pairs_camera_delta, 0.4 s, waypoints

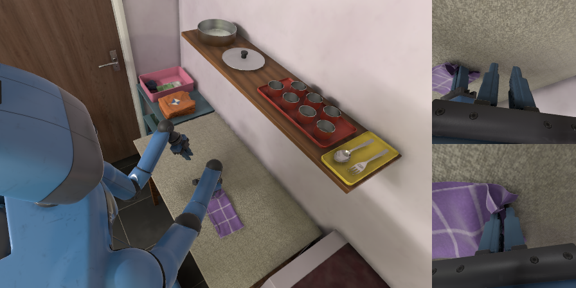R -23 254 1287, -7 67 74, -45 -69 57, 9. L -141 62 1293, 40 62 68, 34 -79 52, 20. Base. Camera 1147, 7 -66 -75

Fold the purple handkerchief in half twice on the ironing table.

R: position x=-3 y=-3 z=+5 rotation rx=-0.2 ry=+0.1 rz=-0.1 grip=+17 | base forward=+0 left=+0 turn_left=+0.0
